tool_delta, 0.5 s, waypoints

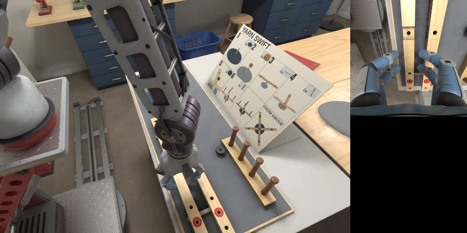R -6 524 232, 0 100 0, 93 0 36, 41, tips 19 -28 146, 18 29 146, -18 28 146, -18 -28 146. Base. Camera 608, -3 75 66, 100 4 0

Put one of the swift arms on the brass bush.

R500501548500500501500t500500500i500500500m500499500r500501500 B500500500
